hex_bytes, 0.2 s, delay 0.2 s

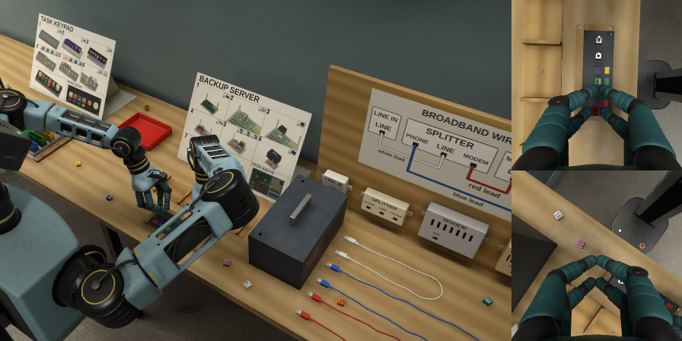R -126 971 813, 2 93 -37, -100 1 -4, 0, tips 19 -7 130, 19 6 131, -19 5 130, -19 -8 131. L -278 1000 911, 31 93 -20, -53 0 -85, 0, tips 19 8 131, 19 -4 131, -19 -14 131, -19 12 131. Base. Camera 1872, 0 69 73, 100 0 0

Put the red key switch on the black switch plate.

800800800800800800FF28008008008008008008008008008008008007F88078097FF80E80CFFF800800800800800800800800800800800800800800800
